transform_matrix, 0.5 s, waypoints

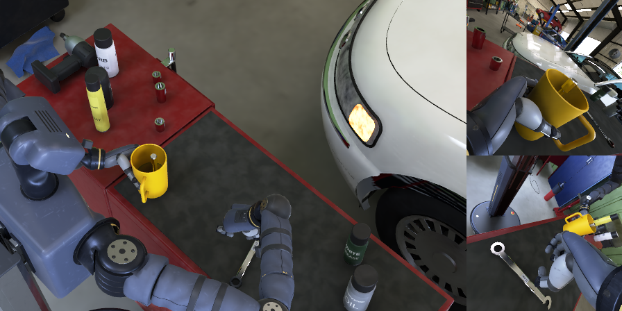R 413 -250 108, 19 1 -98, -53 84 -9, 19, tips 16 23 106, 17 71 108, 6 44 74, -10 40 66, -21 39 60. L 397 90 70, 18 -93 -30, -98 -19 -1, 94, tips 15 10 124, 20 -102 125, 4 -96 126, -13 -96 123, -27 -93 108. Camera -244 -847 1791, 41 39 -83, 70 -71 1
right matrix: -0.827 -0.530 0.186 0.413 -0.539 0.842 0.007 -0.250 -0.161 -0.094 -0.982 0.108; gripper: 0.019; thumb: 0.016 0.023 0.106; index: 0.017 0.071 0.108; middle: 0.006 0.044 0.074; ring: -0.010 0.040 0.066; little: -0.021 0.039 0.060
left matrix: 0.052 -0.981 0.185 0.397 -0.299 -0.192 -0.935 0.090 0.953 -0.006 -0.303 0.070; gripper: 0.094; thumb: 0.015 0.010 0.124; index: 0.020 -0.102 0.125; middle: 0.004 -0.096 0.126; ring: -0.013 -0.096 0.123; little: -0.027 -0.093 0.108

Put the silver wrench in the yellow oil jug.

right matrix: -0.948 -0.309 0.083 0.410 -0.308 0.951 0.025 -0.260 -0.086 -0.002 -0.996 0.108; thumb: 0.017 0.024 0.106; index: 0.016 0.071 0.108; little: -0.021 0.039 0.059
left matrix: 0.055 -0.981 0.184 0.397 -0.300 -0.192 -0.935 0.090 0.952 -0.004 -0.305 0.070; gripper: 0.079; thumb: 0.015 -0.007 0.127; index: 0.021 -0.095 0.127; middle: 0.004 -0.084 0.125; ring: -0.013 -0.093 0.123
